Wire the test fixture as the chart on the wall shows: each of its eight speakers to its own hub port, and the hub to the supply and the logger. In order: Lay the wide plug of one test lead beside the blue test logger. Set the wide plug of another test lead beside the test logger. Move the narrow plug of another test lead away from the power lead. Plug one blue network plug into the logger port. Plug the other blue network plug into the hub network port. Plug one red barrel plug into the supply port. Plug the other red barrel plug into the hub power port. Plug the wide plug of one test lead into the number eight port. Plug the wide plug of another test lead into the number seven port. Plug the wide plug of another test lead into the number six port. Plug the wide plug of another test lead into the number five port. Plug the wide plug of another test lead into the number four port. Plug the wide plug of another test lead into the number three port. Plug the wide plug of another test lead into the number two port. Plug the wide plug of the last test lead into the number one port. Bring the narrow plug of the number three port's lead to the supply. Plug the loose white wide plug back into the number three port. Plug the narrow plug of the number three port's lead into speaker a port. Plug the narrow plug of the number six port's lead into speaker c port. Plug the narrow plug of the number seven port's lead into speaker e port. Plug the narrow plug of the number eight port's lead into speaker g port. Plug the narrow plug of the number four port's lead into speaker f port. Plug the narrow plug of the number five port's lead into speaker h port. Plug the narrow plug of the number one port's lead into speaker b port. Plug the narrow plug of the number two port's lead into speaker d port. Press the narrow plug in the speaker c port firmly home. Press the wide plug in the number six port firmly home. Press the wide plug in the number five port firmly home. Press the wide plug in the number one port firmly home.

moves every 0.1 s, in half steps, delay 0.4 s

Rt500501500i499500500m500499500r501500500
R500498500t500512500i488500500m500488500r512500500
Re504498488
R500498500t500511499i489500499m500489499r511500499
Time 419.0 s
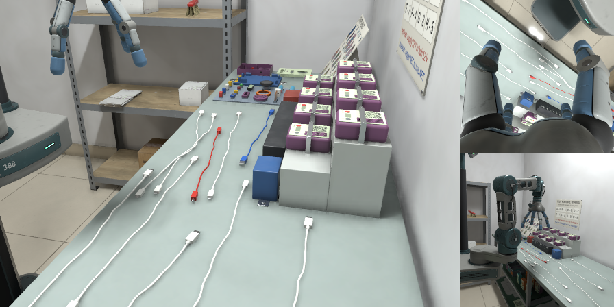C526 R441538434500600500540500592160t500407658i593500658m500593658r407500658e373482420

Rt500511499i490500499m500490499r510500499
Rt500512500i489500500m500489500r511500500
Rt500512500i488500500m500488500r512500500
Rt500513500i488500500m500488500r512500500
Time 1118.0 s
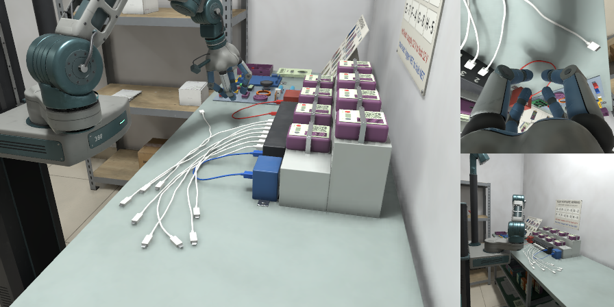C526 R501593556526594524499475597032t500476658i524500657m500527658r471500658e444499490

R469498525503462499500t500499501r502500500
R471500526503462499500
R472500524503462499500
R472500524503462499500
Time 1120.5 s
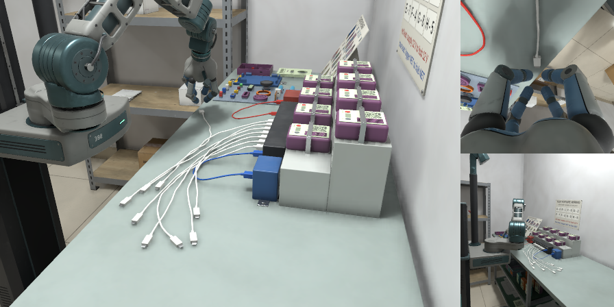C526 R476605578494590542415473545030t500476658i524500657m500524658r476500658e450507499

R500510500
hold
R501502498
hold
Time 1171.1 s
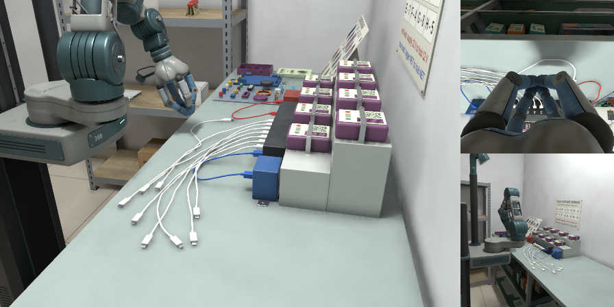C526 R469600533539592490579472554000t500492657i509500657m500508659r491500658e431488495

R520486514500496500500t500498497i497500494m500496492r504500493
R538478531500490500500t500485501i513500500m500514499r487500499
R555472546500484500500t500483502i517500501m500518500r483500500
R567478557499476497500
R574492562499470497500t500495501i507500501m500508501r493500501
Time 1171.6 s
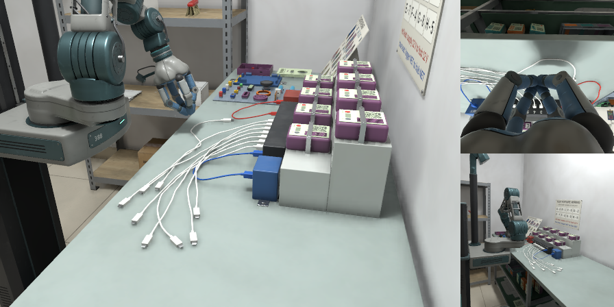C526 R470599534539592490579473555000t500491656i510500657m500509658r490500657e432488495

R574512562501470498500t500499500m500502500
R569530558501472498500t500501500
R551534544502478496500i499500500m500499500r501500500
R534528531502486496500t500501500
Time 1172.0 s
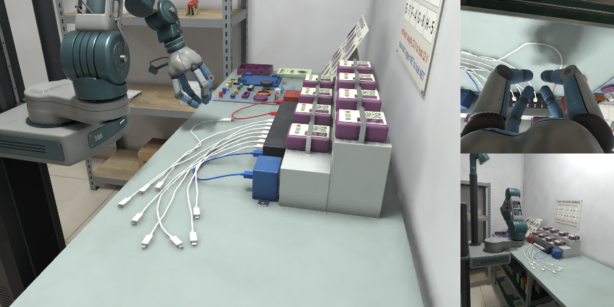C526 R483595544540591495570473566033t500474657i525500657m500525657r474500657e437489500

R517516515503492499500t500501500m500499500
R506508505
Rm500499500
Rt500501500i499500500r501500500
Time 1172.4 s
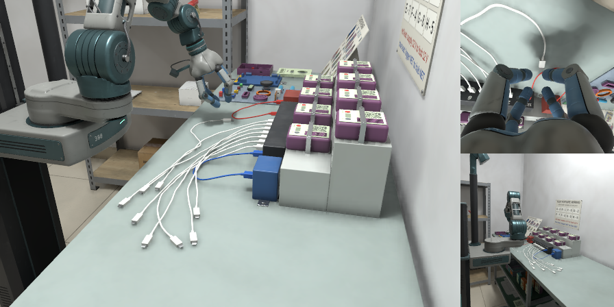C526 R496600555541591502557472577033t500474658i526500657m500526657r474500657e444494508

hold
R500504500498502499500
R502508501496506498500
R504518502492512498500
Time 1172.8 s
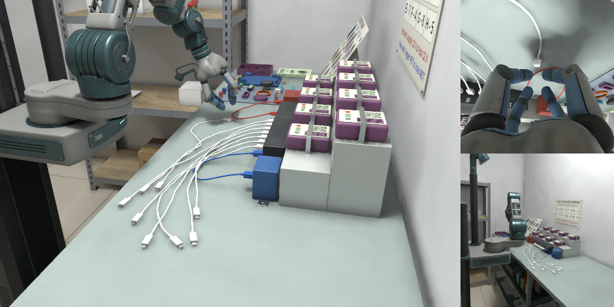C526 R497602557541591504556471578031t500475657i525500657m500525657r475500657e445494509

R505528503489516499500
R505532503490514497500
R504534502492512498500
R503528499
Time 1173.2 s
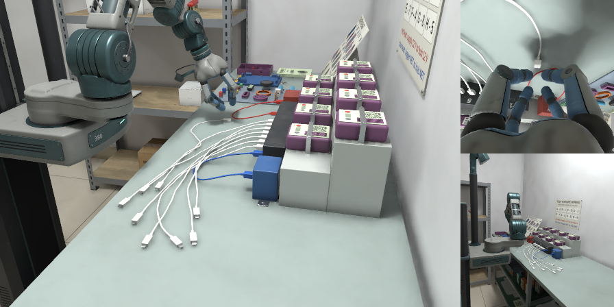C526 R498604557542591499559473576030t500476657i524500657m500525657r475500657e445496512

R502522501
R500514500
hold
R500502500
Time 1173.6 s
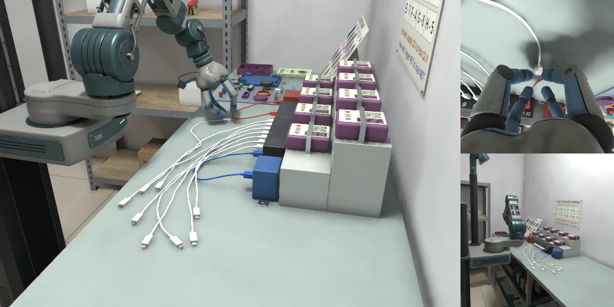C526 R498610557542590491565477573030t500476657i524500657m500525657r475500657e447500519

hold
hold
hold
Rt500505500i496500500m500495500r504500500
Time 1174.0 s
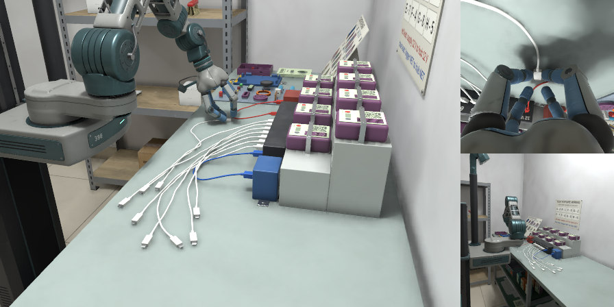C526 R499612557542590491565477573030t500476657i524500657m500525657r475500657e447502521

hold
Rt500505500i496500500m500495500r504500500
Rt500505500i496500500m500495500r504500500
Rt500505500i496500500m500495500r504500500
Rt500505500i496500500m500495500r504500500
Rt500501500i496500501m500495500r504500501
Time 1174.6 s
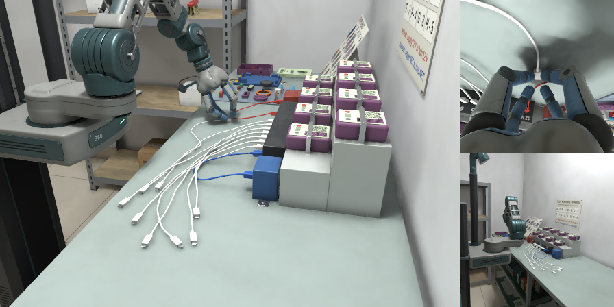C526 R499612557542590491565477573021t500480658i521500657m500521657r479500657e448502521

Ri501500500m500495500r504500500
Ri501500500m500495500r505500500
Rm500495500r505500500
Rm500495500r505500500
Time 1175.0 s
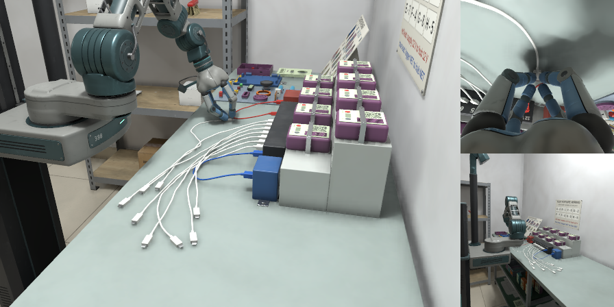C526 R499612557542590491565477573011t500485658i518500657m500515658r483500657e448502521

Rm500495499r506500499
Rr507500499
Rt500504498i496500498m500494497r505500497
Rt500507497i492500496m500490494r510500494
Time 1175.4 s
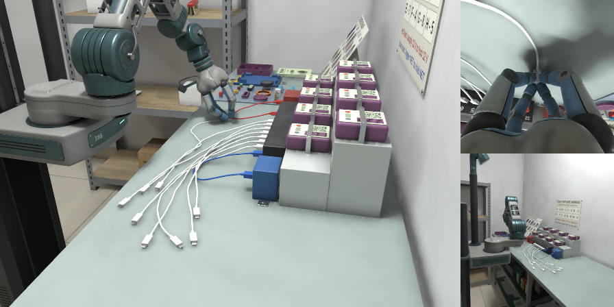C526 R499612557542590491565477573007t500484658i518500657m500510658r487500658e448502521

Rt500510495i487500494m500485491r514500491
hold
hold
R500500500497500501500t500509496i488500494m500488493r512500493
R500500500494500499500t500503497i494500496m500496496r504500496
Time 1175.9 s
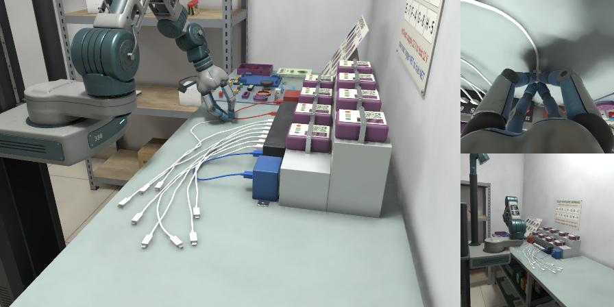C526 R499612557542590491565477573005t500485658i518500657m500509658r489500658e448502521

R500500500494500499500t500495499i502500499m500509499r493500499
R499500502494500499500t500491500i506500500m500515500r487500500
R500500500496500500500t500491501i507500501m500514501
Rt500495501
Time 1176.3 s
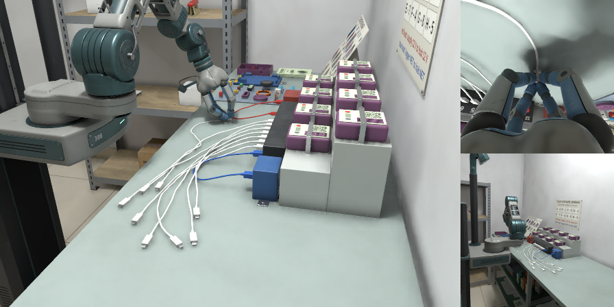C526 R499612557542590490565478573004t500485658i518500657m500508658r489500658e448502522

R500500500
hold
Rt500506500i495500500m500494500r505500500
Rm500494500r505500500
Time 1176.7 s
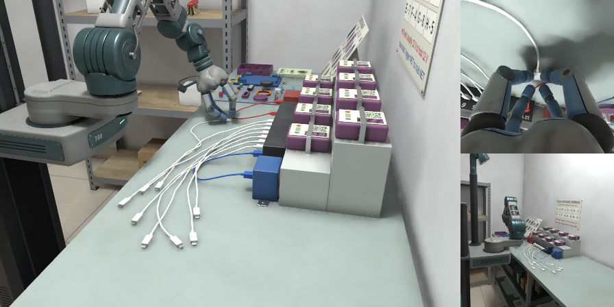C526 R499612557542589486565481574027t500476658i523500657m500522657r478500657e448503524

Rt500506500i495500500m500494500r505500500
Rt500506500i495500500m500494500r505500500
Rt500506500i495500500m500494500r505500500
Rt500506500i495500500m500494500r505500500
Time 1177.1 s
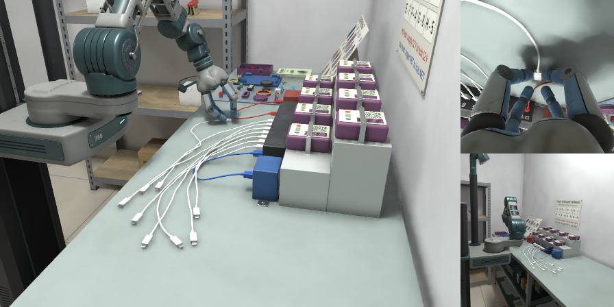C526 R499612557542589486565481574024t500479658i522500658m500521658r478500657e448503524

Rt500500499i494500500m500494500r505500500
Ri499500499m500494499r505500500
Rm500494500r505500500
Rm500495499r506500499
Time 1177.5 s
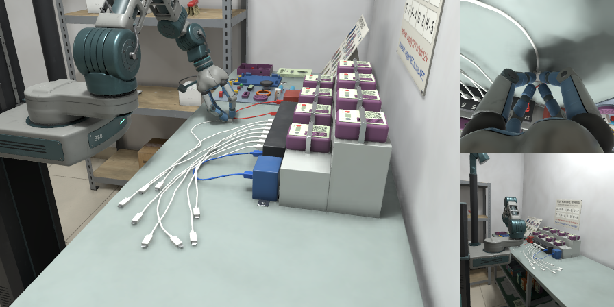C526 R498612557542589486565481574011t500484659i517500658m500514658r484500658e447503524

Rr507500499
Rt500504498i494500498m500493496r506500496
Rt500507496i490500495m500489493r511500493
Rt500510495i486500493m500485491r514500491
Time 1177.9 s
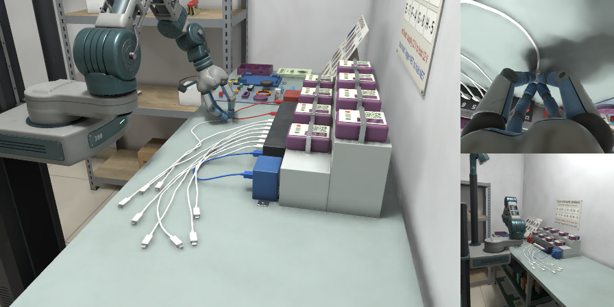C526 R498612557542589486565481574008t500483658i516500658m500510659r488500658e448503524

Rm500486492
Rt500508497i488500495m500489494r511500494
Rt500506498i492500497m500492496r507500496
Rt500505498i493500497m500494497r506500497
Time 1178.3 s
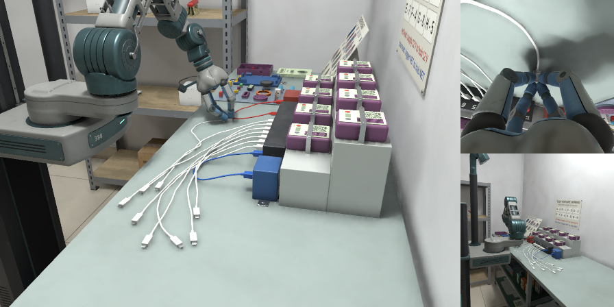C526 R498612557542589486565481574006t500483658i516500658m500509658r489500658e448503524

hold
hold
R500498500
R500492500
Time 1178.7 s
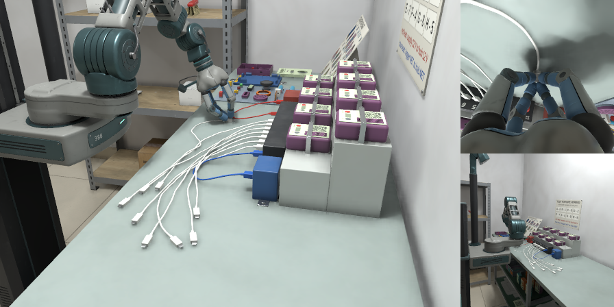C526 R498612557542589486565481574007t500483658i516500658m500509658r489500658e448503524

R500482500
R501472498
R509458496501502503500
R521442490503504504500
R537432481504508506500
R550428472503510511500
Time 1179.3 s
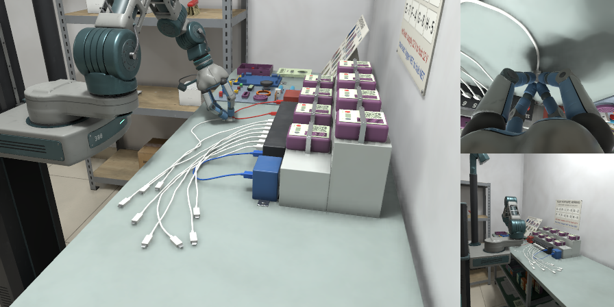C526 R498610557542589486565481574007t500483658i516500658m500509658r489500658e447501522

R565436466508514515500t500506497i492500496m500492496r508500496
R574448461512518520500i491500496m500491495r509500495
R583464457514520521500i492500496m500492495r508500496e549510458
R588478455514520521500t500505498m500493496
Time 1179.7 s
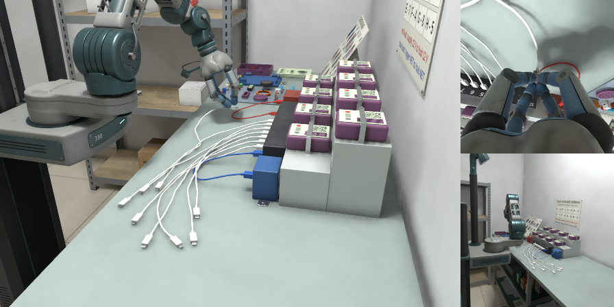C526 R504597554539591486568482571006t500483658i516500658m500509658r489500658e449495514

R585494456513516518500i491500496m500491496
R577506463513512514500i492500496m500493496r507500496
R562518471507508508500i491500496m500491496r509500496
R546526481504504505500t500506497i490500495m500490495r510500495
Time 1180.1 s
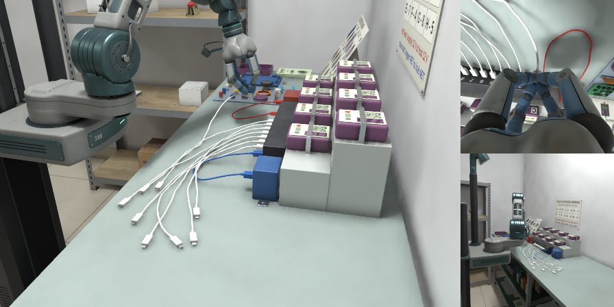C526 R520587546524597491579486560006t500484658i516500658m500509658r489500658e460497506

R529528492t500504498i493500497m500493497r507500497
R516524495
R507518499m500493496
R502514501
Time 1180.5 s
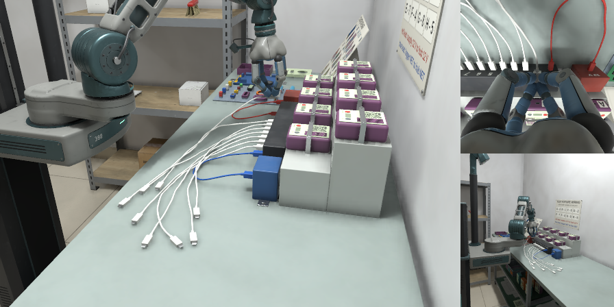C526 R533589539514599495585490552006t500484658i516500658m500509658r489500658e468501503

R500508500
R498506499i492500496r508500496
Rt500505497i491500495m500491495r509500495
R500506500t500506497i489500495m500490495r510500495
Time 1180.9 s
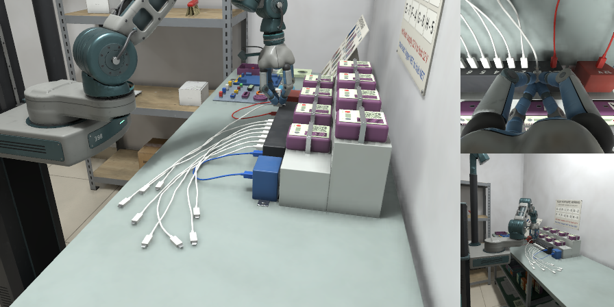C526 R538594538513599497585490552005t500484658i517500658m500509658r489500658e472504504

Rt500507497i488500494m500489494r511500494
Rt500508496i487500493m500488493r512500493
Rt500509496i486500493m500487493r513500493
Rt500497500i502500500
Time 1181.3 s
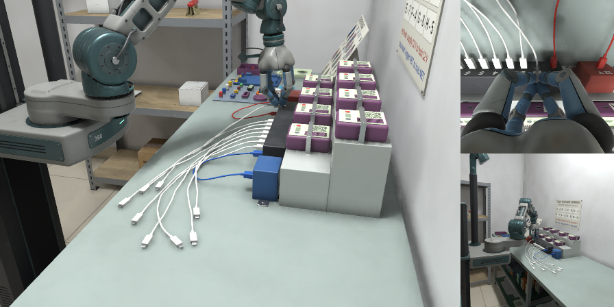C526 R538594538514599497585490552005t500484657i517500658m500508658r489500658e472504504

Rm500487493r513500493
hold
Rt500497499i502500500
Rt500497499i502500500
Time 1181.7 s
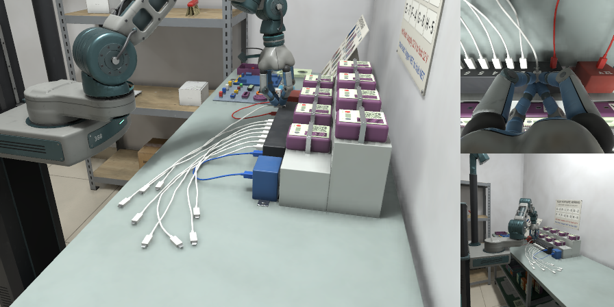C526 R538595538514599497585490552005t500484657i517500658m500508657r489500658e472504504

Rt500497499i502500500
Rt500495500i502500500
Rt500494501i502500500
Rt500494501i502500500
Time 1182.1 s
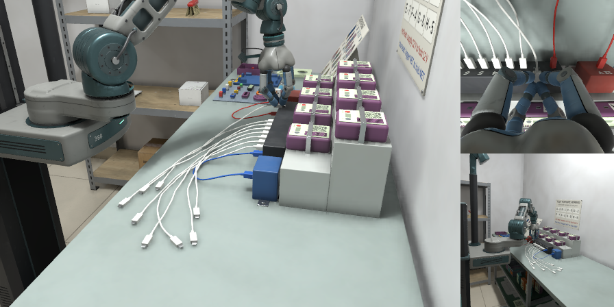C526 R538595538514599497585490552008t500480657i519500658m500508657r489500658e472504504

Ri502500500
Ri502500500
Ri502500500
Ri502500500
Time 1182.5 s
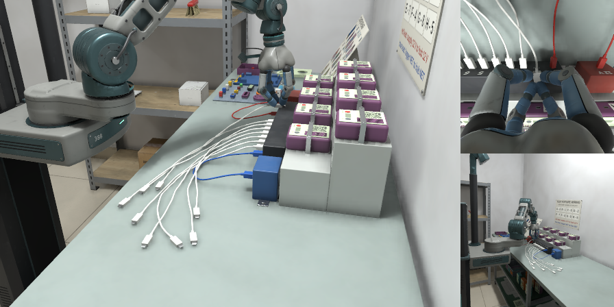C526 R538595538514599497585490552014t500475657i521500658m500508657r489500658e472504504

R498506499499500497500i502500500
R496506498497500492500i502500500
R494506499495500484500i502500500
R493508501492500476500i502500500
R493510501490500470500i502500500
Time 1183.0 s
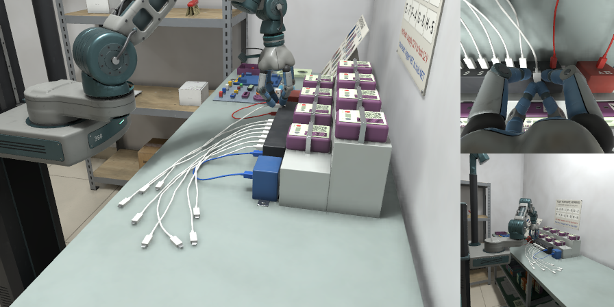C526 R538595538514599497585489552017t500471657i524500658m500508657r489500658e472504504

R491510500490500466500i502500500
R491510500489502465500i502500500
R492510498489502465500
R494510499492500471500
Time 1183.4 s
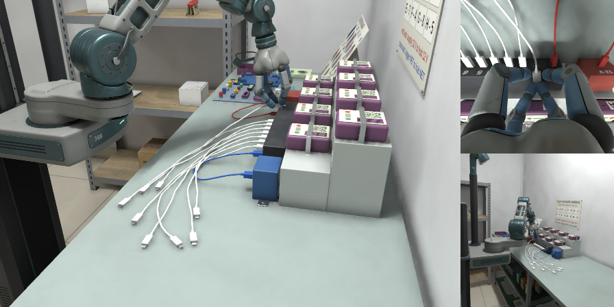C526 R537595538531595493582477553017t500471657i526500658m500508657r489500658e466501505

R495508497495500479500
R497506496495500488500
R498504499
hold
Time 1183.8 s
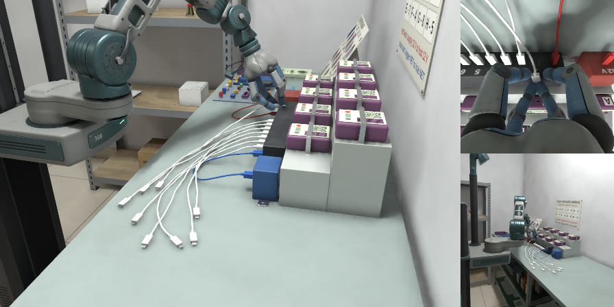C526 R536596539551585488575462554018t500471657i528500658m500508657r489500658e461500508

hold
Rt500504500i494500500m500499500r505500500
hold
Rt500499500i494500499m500499499
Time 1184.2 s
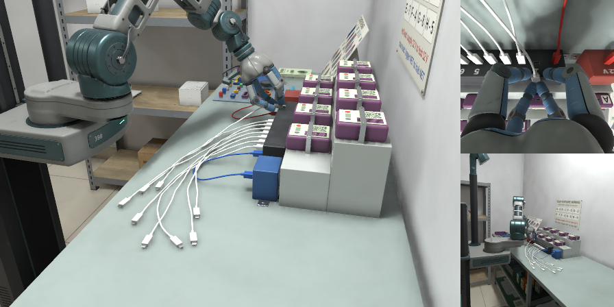C526 R536596539558581486572458555018t500471657i528500658m500508658r489500658e458501510

Rt500498500i494500500m500498499
Ri494500500
Ri495500500
Ri499500500
Rt500506500i505500499
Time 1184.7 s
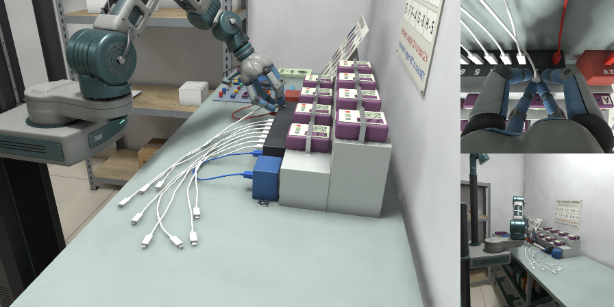C526 R536596538557581486572458555019t500472657i522500658m500510659r489500660e458501510

hold
Rt500507499i505500499
Rt500509498i503500500
Rt500511498i501500501
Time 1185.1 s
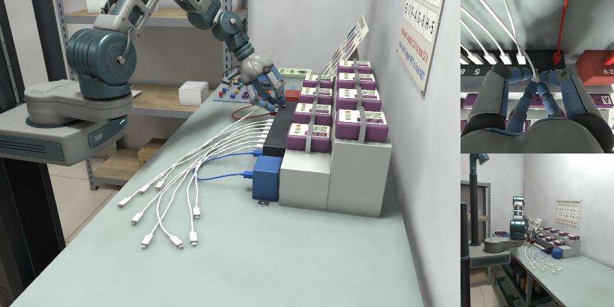C526 R536596538557581486572458555020t500472657i519500658m500510659r489500660e458501510

Rt500510498
Rt500506498i498500501
Rt500501498i496500500
Rt500495499i494500499
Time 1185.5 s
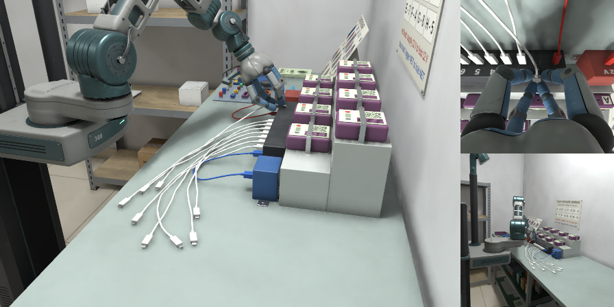C526 R536596538557581486572458555014t500478658i524500657m500511659r489500660e458501510

Rt500491499i493500498
Rt500489500i492500497
Rt500496501i492500496r506500497
Rt500502502i494500497
